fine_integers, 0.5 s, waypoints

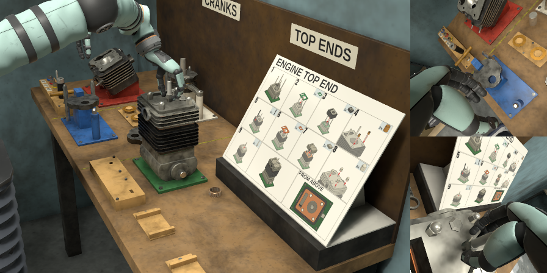R 579 -72 1011, 0 -1 -100, 48 -87 1, 23, tips 12 21 104, 20 57 105, 5 56 105. L 455 231 1047, -1 -42 -91, 0 -91 42, 32, tips 13 -16 105, 20 -61 105, 5 -62 105. Base. Camera 96 -1165 1477, 42 79 -44, 89 -46 2
57917,-7207,101058,30349,7844,-10,2290,1218,2090,10419,2023,5687,10493,459,5594,10468,45536,23061,104667,27062,-58,-147,3249,1276,-1642,10486,2030,-6124,10545,512,-6179,10533,0,0,0

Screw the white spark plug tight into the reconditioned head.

57916,-7192,101037,26102,17462,-62,2426,1260,2028,10433,2025,5677,10490,577,5822,10475,45548,23074,104657,27096,-59,-81,3255,1239,-1614,10488,2047,-6143,10582,503,-6212,10522,-5,-6,0
